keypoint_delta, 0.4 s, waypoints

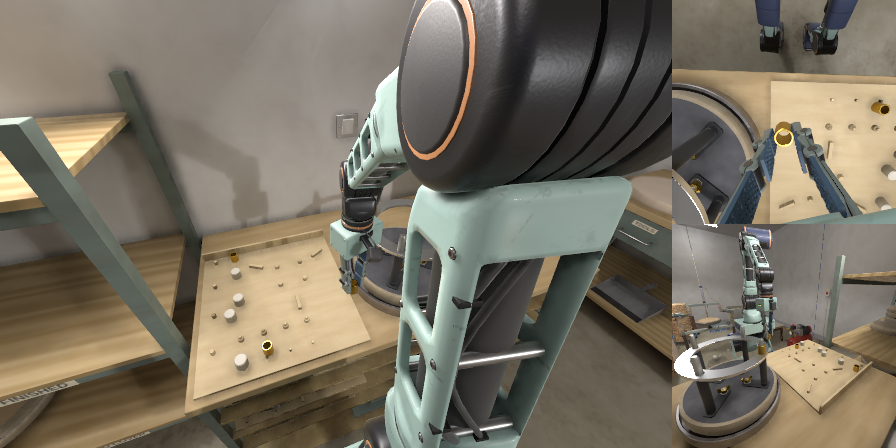R 41 498 416, -1 100 1, -81 0 -58, 25. Base. Camera 679, 0 61 79, 100 0 0

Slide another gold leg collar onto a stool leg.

R594388557482501486520501513 B500500500
